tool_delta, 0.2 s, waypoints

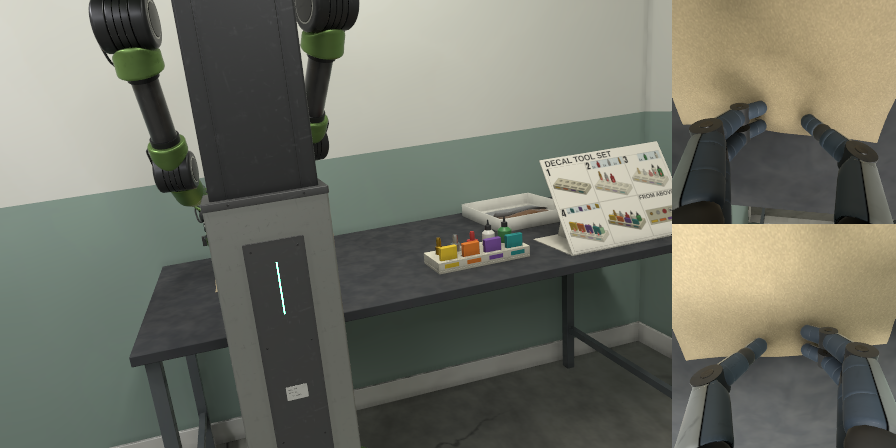R -240 513 1605, -1 100 2, -25 -2 97, 37, tips 0 -28 145, 12 26 147, -12 26 147. L -438 513 1552, 0 100 2, 25 2 -97, 38, tips 0 28 145, 12 -27 147, -12 -27 147. Base. Camera 1331, -3 25 97, 99 12 0

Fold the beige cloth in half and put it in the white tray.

R500499504500500500501t500500500i500500500m500500500 L499500504500500500501t500500500i500500500m500500500 B500500500
